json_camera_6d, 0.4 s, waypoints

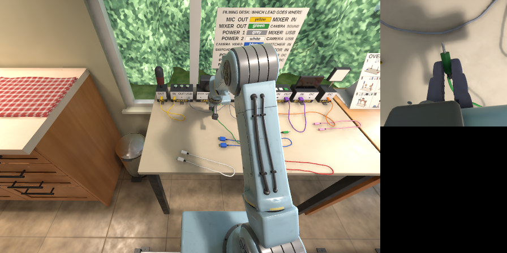R 111 -98 867, -6 37 93, 98 -15 12, 10. Base. Head 0 49. Camera 1469, 0 -66 -75
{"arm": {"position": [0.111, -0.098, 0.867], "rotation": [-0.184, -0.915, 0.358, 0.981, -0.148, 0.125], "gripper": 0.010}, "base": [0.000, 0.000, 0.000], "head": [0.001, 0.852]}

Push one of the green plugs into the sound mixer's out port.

{"arm": {"position": [-0.023, -0.122, 0.905], "rotation": [-0.029, -0.929, 0.369, 1.000, -0.025, 0.017], "gripper": 0.000}, "base": [0.000, 0.000, 0.000], "head": [-0.001, 0.851]}
